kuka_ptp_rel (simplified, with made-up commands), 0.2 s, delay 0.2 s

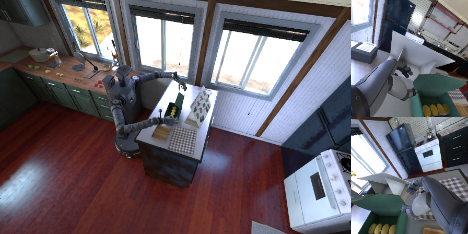R joints 86 58 -70 83 107 -41 50, 675 -230 210, 15 87 -47, 99 -17 0, 36, tips 15 21 124, 23 72 125, 7 73 125, -10 40 66, -21 39 59. L joints 75 57 -54 87 97 -47 55, 663 228 207, 15 -87 -48, -98 -18 1, 36, tips 15 -21 124, 24 -72 125, 6 -72 125, -10 -40 66, -22 -39 60. Torso joints 616. Base. Camera 884 -1241 1327, -13 67 -73, 97 23 4

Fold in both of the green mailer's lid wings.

R: PTP_REL {A1 -0.25, A2 -1.46, A3 -0.61, A4 -0.05, A5 -1.70, A6 1.24, A7 1.51}
R: GRIP(30.0)
R: SET_thumb({thumb_x 0.0, thumb_y 0.3, thumb_z 0.0})
R: SET_index({index_x 0.0, index_y -0.2, index_z 0.0})
R: SET_middle({middle_x 0.0, middle_y -0.8, middle_z 0.1})
R: SET_little({little_x 0.5, little_y -1.0, little_z -0.2})
L: PTP_REL {A1 0.20, A2 -2.38, A3 -0.67, A4 -1.66, A5 -1.51, A6 0.69, A7 0.35}
L: GRIP(30.7)
L: SET_thumb({thumb_x 0.0, thumb_y -0.3, thumb_z 0.0})
L: SET_index({index_x 0.0, index_y 1.2, index_z 0.2})
L: SET_middle({middle_x 1.0, middle_y 0.1, middle_z 0.0})
L: SET_ring({ring_x 1.2, ring_y 0.1, ring_z 0.1})
L: SET_little({little_x -0.4, little_y -0.7, little_z -0.5})
